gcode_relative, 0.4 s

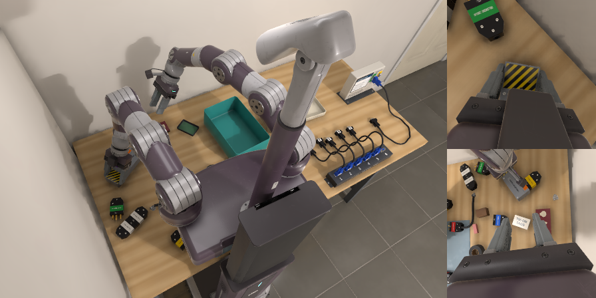R 532 99 1025, -17 54 -82, 98 17 -9, 42. L 413 345 833, -28 42 -87, 81 59 2, 64. Base. Camera -315 307 2044, 46 -30 -84, -45 -89 7

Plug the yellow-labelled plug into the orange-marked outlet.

T1 G91 G1 X-0.4 Y0.3 Z1.9 A0.2 B0.5 C-0.3 S41.8
T2 G91 G1 X0.0 Y0.0 Z-0.8 A-0.2 B0.2 C0.3 S53.7
